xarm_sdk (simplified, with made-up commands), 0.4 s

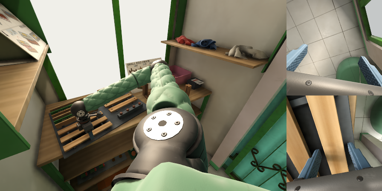R 556 -442 30, 0 0 -100, -87 50 0, 58. L 457 467 51, 6 16 -98, 25 -96 -14, 110. Base. Head -72 34. Camera 85 -84 659, 26 -79 -56, -95 -31 0
right.set_servo_cartesian([555.8, -441.7, 30.2, 179.9, -0.3, -119.9])
right.set_gripper_position(446)
left.set_servo_cartesian([456.9, 466.6, 50.8, -171.6, -5.6, 13.6])
left.set_gripper_position(850)
base.move(0.0, 0.0, 0.0)
head.move(-71.7, 34.2)

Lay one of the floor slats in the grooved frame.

right.set_servo_cartesian([555.4, -441.6, 30.4, 180.1, -0.1, -119.9])
right.set_gripper_position(227)
left.set_servo_cartesian([457.1, 466.7, 50.6, -171.7, -5.6, 13.6])
